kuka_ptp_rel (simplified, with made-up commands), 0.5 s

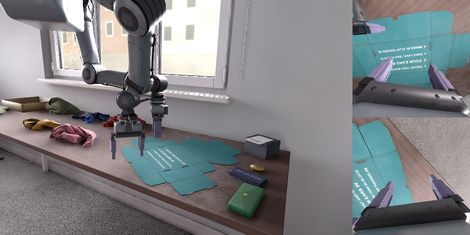R joints 63 25 -124 100 -49 -30 57, 271 -136 63, -3 -1 -100, -97 -25 3, 94. L joints 7 -5 -36 83 -5 -91 41, 391 -22 114, 0 0 -100, 0 100 0, 94. Torso joints 574. Base. Camera 306 -902 387, 19 96 -23, 98 -18 4

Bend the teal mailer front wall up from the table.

R: PTP_REL {A1 -0.22, A2 -0.03, A3 0.09, A4 -0.27, A5 0.00, A6 -0.02, A7 0.15}
R: GRIP(54.0)
L: PTP_REL {A1 1.18, A2 3.41, A3 1.17, A4 -6.71, A5 5.51, A6 10.51, A7 5.47}
L: GRIP(90.0)
